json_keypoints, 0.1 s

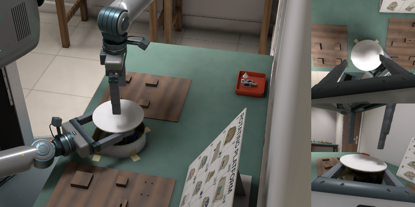R 586 2 83, 31 95 0, 95 -31 0, 114. L 578 21 161, 0 0 -100, 56 -83 0, 128. Base. Camera 1410 -852 1093, -48 61 -63, 79 61 -2
{"right": {"points": [548.9, -112.0, 82.5, 522.2, 22.8, 82.4, 649.8, -18.6, 82.7]}, "left": {"points": [577.7, 21.4, 280.8, 619.1, -40.4, 161.1, 536.3, 82.0, 160.5]}, "base": [0.0, 0.0, 0.000]}

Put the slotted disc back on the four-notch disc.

{"right": {"points": [549.0, -112.9, 76.9, 523.4, 21.5, 76.8, 648.6, -19.1, 77.2]}, "left": {"points": [577.7, 21.3, 280.8, 619.2, -40.5, 161.1, 536.2, 82.0, 160.6]}}
